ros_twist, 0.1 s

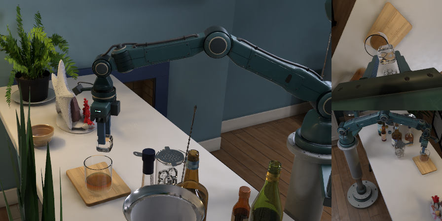R 614 174 176, 0 0 -100, 12 -99 0, 43. Camera 173 1200 776, 22 -88 -42, -96 -26 5

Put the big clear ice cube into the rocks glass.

twist: {linear: {x: 0.015, y: 0.088, z: -0.010}, angular: {x: 0.00, y: 0.00, z: 0.00}}
gripper: {position: 0.038}
